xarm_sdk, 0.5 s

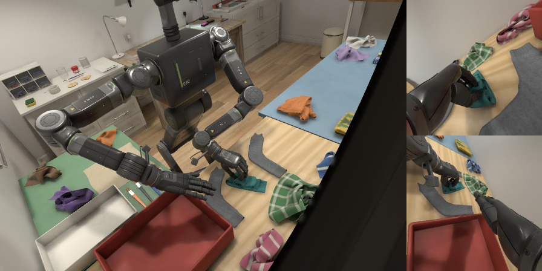R 370 -360 958, 4 4 -100, 64 77 5, 28, tips 56 104 74, 26 141 100, 4 153 102, -17 145 97, -40 123 85. L 390 -115 832, 32 10 -94, -91 -26 -33, 12, tips 16 -36 122, 21 -61 124, 4 -65 125, -13 -62 122, -27 -64 109. Base. Camera 843 -561 1619, -63 44 -64, 68 72 -17
right.set_servo_cartesian([370.5, -359.9, 958.0, 176.9, 0.4, 140.2])
right.set_gripper_position(250)
right.move_thumb(55.9, 103.9, 74.4)
right.move_index(26.1, 140.9, 100.3)
right.move_middle(4.5, 153.2, 102.0)
right.move_ring(-17.4, 144.5, 97.2)
right.move_little(-39.9, 123.1, 84.8)
left.set_servo_cartesian([390.2, -115.4, 831.8, -160.5, 0.2, -73.9])
left.set_gripper_position(105)
left.move_thumb(15.9, -35.9, 122.4)
left.move_index(20.9, -60.9, 124.1)
left.move_middle(4.3, -64.6, 124.6)
left.move_ring(-12.5, -61.9, 121.9)
left.move_little(-27.4, -63.8, 109.0)
base.move(0.0, 0.0, 0.0)

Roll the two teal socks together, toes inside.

right.set_servo_cartesian([370.6, -360.0, 958.4, 176.9, 0.4, 140.2])
right.set_gripper_position(251)
right.move_thumb(56.6, 103.5, 74.3)
right.move_index(26.5, 143.8, 96.0)
right.move_middle(4.4, 153.3, 101.9)
left.set_servo_cartesian([394.3, -112.6, 830.0, -156.9, 0.1, -73.9])
left.set_gripper_position(0)
left.move_thumb(16.2, -43.7, 120.6)
left.move_index(21.0, -55.3, 123.4)
left.move_middle(4.3, -59.3, 123.9)
left.move_ring(-12.5, -58.0, 121.9)
left.move_little(-27.5, -60.4, 109.0)
base.move(0.2, -0.1, 0.0)
